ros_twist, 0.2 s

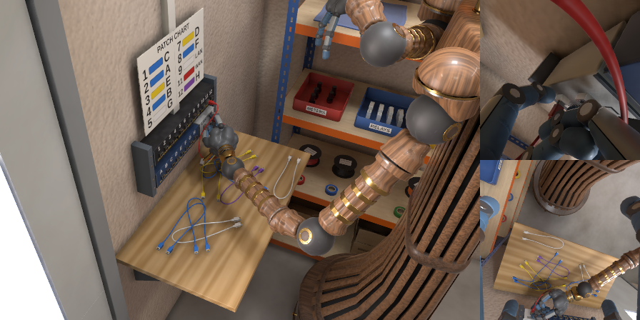R 355 -165 592, -19 15 -97, 43 90 5, 195, tips 0 -110 179, 109 0 179, 0 109 179, -109 0 179. L 787 -76 212, 60 -80 0, 80 60 3, 0, tips 0 -21 147, 22 0 179, 0 24 104, -21 4 179. Base. Camera 266 1226 1254, 22 -72 -66, -94 -34 5

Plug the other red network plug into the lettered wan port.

right_twist: {linear: {x: 0.000, y: 0.000, z: 0.000}, angular: {x: 0.00, y: 0.00, z: 0.00}}
right_gripper: {position: 0.195}
right_thumb: {thumb_x: 0.000, thumb_y: 0.000, thumb_z: 0.000}
right_index: {index_x: 0.000, index_y: 0.000, index_z: 0.000}
right_middle: {middle_x: 0.000, middle_y: 0.000, middle_z: 0.000}
right_ring: {ring_x: 0.000, ring_y: 0.000, ring_z: 0.000}
left_twist: {linear: {x: 0.000, y: 0.000, z: 0.000}, angular: {x: 0.00, y: 0.00, z: 0.00}}
left_gripper: {position: 0.000}
left_thumb: {thumb_x: 0.000, thumb_y: 0.000, thumb_z: 0.008}
left_index: {index_x: 0.000, index_y: 0.000, index_z: 0.000}
left_middle: {middle_x: 0.000, middle_y: 0.000, middle_z: 0.000}
left_ring: {ring_x: 0.011, ring_y: 0.001, ring_z: 0.008}
cmd_vel: {linear: {x: 0.000, y: 0.000}, angular: {z: 0.00}}
